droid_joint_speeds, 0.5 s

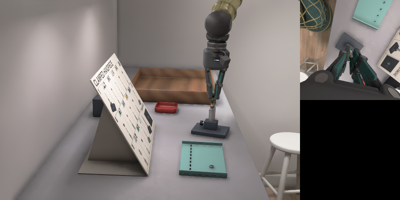R joints 138 54 32 125 -77 -63 -21, 591 -304 151, 1 -1 -100, 97 -25 1, 10. Torso joints 645. Camera 1080 919 497, -21 -94 -28, -98 21 2

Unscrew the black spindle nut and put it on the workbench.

[-0.07, 0.11, 0.12, 0.04, -0.07, -0.13, -1.92, 0.94, 0.000]
